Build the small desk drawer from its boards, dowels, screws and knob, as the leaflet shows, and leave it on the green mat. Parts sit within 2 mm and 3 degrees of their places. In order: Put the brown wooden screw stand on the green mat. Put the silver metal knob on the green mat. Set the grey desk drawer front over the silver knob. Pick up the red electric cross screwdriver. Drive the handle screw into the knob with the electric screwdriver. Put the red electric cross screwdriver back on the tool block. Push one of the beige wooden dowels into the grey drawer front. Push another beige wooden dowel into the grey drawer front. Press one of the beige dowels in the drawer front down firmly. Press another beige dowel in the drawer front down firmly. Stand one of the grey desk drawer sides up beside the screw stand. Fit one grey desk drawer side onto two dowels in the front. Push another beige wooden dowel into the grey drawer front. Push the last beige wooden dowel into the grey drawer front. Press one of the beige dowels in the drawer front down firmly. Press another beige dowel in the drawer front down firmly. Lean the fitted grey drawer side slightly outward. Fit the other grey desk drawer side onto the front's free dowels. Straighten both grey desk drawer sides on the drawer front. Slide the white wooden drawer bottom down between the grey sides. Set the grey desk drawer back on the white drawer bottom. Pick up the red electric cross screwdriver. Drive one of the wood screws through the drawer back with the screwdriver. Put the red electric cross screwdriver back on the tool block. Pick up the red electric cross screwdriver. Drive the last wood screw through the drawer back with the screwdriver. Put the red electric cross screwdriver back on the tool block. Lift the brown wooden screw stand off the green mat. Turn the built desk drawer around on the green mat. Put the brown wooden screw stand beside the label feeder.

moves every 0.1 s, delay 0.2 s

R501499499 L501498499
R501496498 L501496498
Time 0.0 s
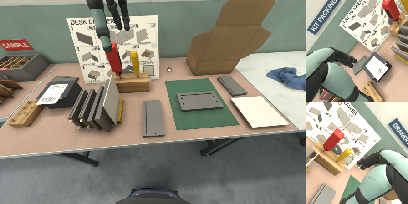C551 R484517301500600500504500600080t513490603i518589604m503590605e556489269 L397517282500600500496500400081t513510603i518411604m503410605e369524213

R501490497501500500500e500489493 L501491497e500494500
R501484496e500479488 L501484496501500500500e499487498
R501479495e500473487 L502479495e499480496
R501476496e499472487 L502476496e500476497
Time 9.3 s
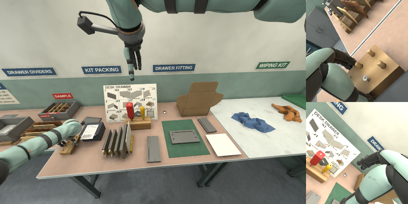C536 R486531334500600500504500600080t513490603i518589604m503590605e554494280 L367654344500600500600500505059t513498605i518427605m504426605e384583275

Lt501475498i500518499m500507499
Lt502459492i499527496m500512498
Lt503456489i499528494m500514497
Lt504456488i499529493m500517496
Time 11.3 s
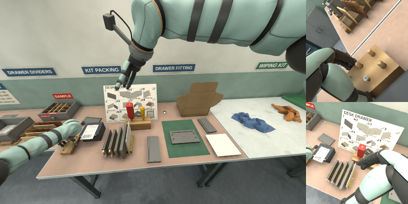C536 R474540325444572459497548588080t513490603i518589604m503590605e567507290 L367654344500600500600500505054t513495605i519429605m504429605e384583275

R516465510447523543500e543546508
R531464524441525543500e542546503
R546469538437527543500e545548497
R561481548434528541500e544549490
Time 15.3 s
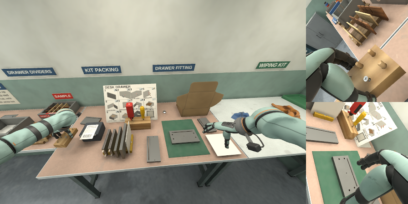C536 R570602318500600500438500578080t513490603i518589604m503590605e634557245 L367633346500600500600500501054t513495605i519429605m504429605e379573273

L504449508500506500500e499477503
L508451506500508500500
L519462502500511500500
L530475498500515500500
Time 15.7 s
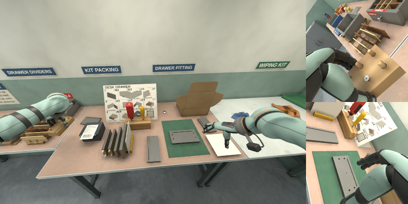C536 R570602318500600500438500578080t513490603i518589604m503590605e634557245 L368611350500600500600500492054t513495605i519429605m504429605e378563274

L536486496500517500500
L539495494499518499500
L539498492500517499500
L539499492500517499500
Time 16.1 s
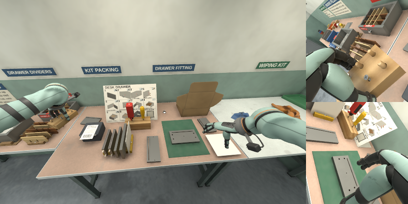C536 R570602318500600500438500578080t513490603i518589604m503590605e634557245 L380600350499600500596501471054t513495605i519429605m504429605e376558272

L540499492500518500500
L540499492500518500500
L540499492500517499500
L540499493499517499500
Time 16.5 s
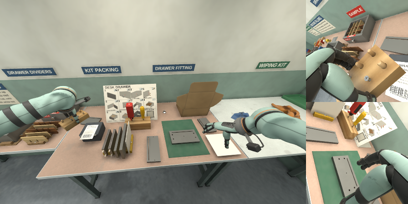C536 R570602318500600500438500578080t513490603i518589604m503590605e634557245 L397600347499600500585501447054t513495605i519429605m504429605e376558271

L540499493499517499500
L539499492500517499500
L539498492500517500500
L539498492500518500500
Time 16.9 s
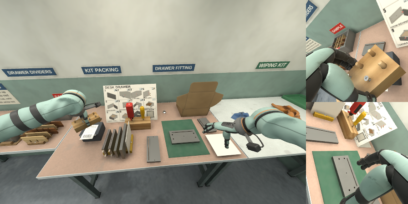C536 R570602318500600500438500578080t513490603i518589604m503590605e634557245 L414600344500600500568500426054t513495605i519429605m504429605e377560274

L539499492500518499500t505456487i498530492m501516496
L539499492500517499500
L539498492500517499500
L539498492500517499500e514513514
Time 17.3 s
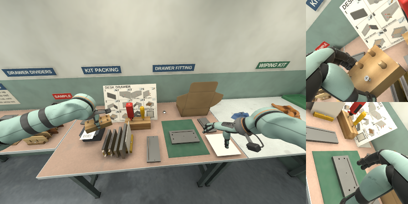C536 R570602318500600500438500578080t513490603i518589604m503590605e634557245 L432600341499600500545500411054t513495605i518429605m504429605e380563278

L537498492500517500500
L533498490500517500500
L525498485500518499500t501456488i500530493m501515497
L516498480500517499500
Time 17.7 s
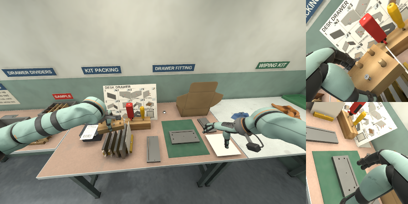C536 R570602318500600500438500578080t513490603i518589604m503590605e634558245 L449600338499600500521500402053t515495605i517429605m504429605e386568284

L505498479500514500500
L498498482500511500500
L497498489500506499500
hold
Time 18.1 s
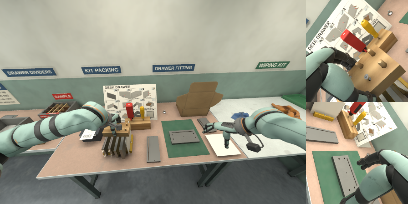C536 R570602318500600500438500578080t513490603i518589604m503590605e633558245 L456600331499600500496500400054t514495605i518429605m505429605e385569283

L500499499499500500500
hold
hold
hold
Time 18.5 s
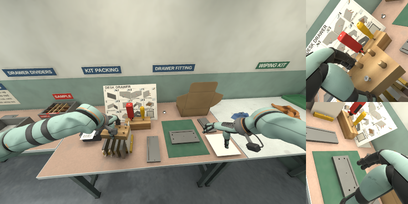C536 R570602318500600500438500578080t513490603i518589604m503590605e634558245 L456600328500600500490500400054t514495605i518429605m505429605e384569281

hold
L498498498
L497498499
hold
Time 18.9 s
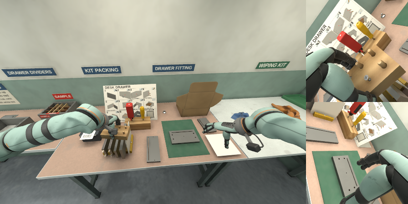C536 R570602318500600500438500578080t513490603i518589604m503590605e634558245 L456600328500600500490500400054t514495605i518429605m505429605e384569281

hold
hold
B502498500
B507491500
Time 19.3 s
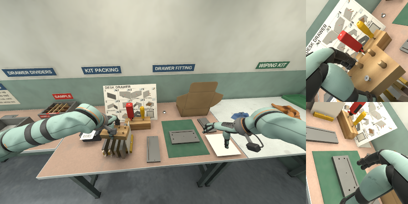C536 R570602318500600500438500578080t513490603i518589604m503590605e634558245 L455600328500600500490500400054t514495605i518429605m505429605e383569280

B514481500
B521471500
B527462501
L506499502 B532456501
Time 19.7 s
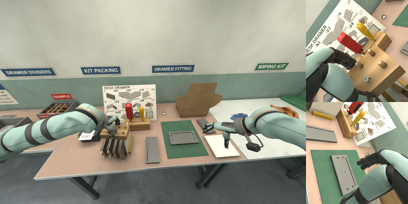C536 R571601319501600500438500578080t513490603i518589604m503590605e636558247 L456600329501600500490500400054t514495605i518429605m505429605e386570282

B535451500
B536449500
B536450501
B535452501
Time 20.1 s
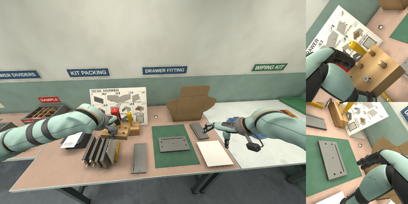C536 R570602318500600500438500578080t513490603i518589604m503590605e634558246 L456600328500600500490500400054t514495605i518429605m505429605e383569281

B533455500
B528461500
B522470500
B516479500
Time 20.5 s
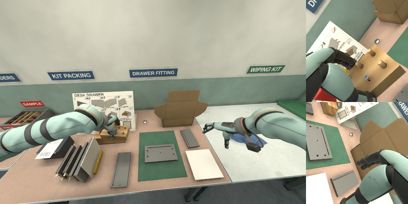C536 R570602318500600500438500578080t513490603i518589604m503590605e633557245 L455600328500600500491500400054t514495605i518429605m505429605e383569280

B508489500
hold
hold
hold
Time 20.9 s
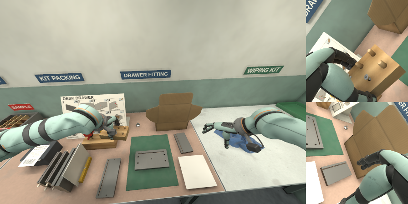C537 R569602317500600500438500578080t513490603i518589604m503590605e631557244 L454600327500600499491499400054t514495605i518429605m505429605e380569278

hold
hold
hold
hold
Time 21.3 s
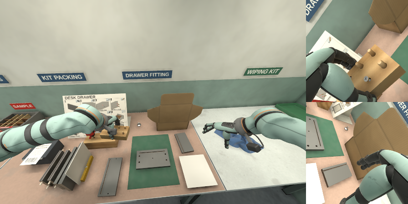C536 R570602318500600500438500578080t513490603i518589604m503590605e634558246 L456600328500600500490500400054t514495605i518429605m505429605e384569281

hold
hold
hold
L503508503500499500500
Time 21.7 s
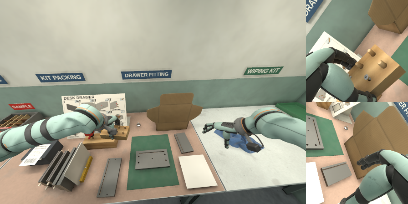C536 R570602318500600500438500578080t513490603i518589604m503590605e633558245 L455600328500600500491500400054t514495605i518429605m505429605e383569280

L507518507500498500500
L511527510500497500500
L513535512500496500500
L513538512501495500500
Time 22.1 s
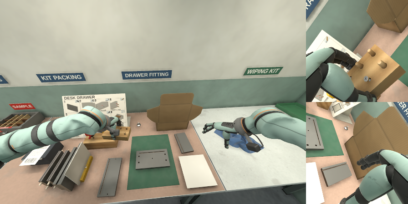C536 R570602318500600500438500578080t513490603i518589604m503590605e634558246 L457604330500600500492500400054t514495605i518429605m505429605e385573282

L513538512501495499500
L514538512500496499500
L514538513500496500500
L513538512501495500500
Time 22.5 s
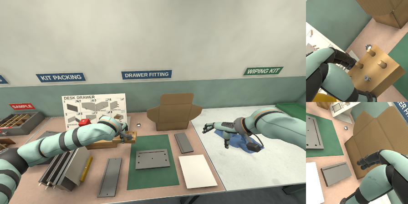C536 R570602318500600500438500578080t513490603i518589604m503590605e633558245 L463621335500600500499500400054t514495605i518429605m505429605e393585284

L511538511501496499500
L507536507501498499500
L504532503501499500500
L501524500
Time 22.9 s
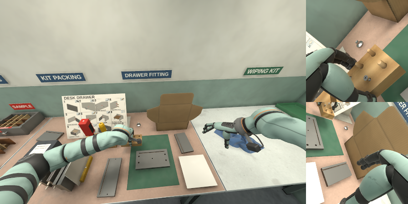C536 R570602318500600500438500578080t513490603i518589604m503590605e633558245 L469639341501600499505499400054t514495605i518429605m505429605e402595285

L500516500
L499507499
L499501499
hold
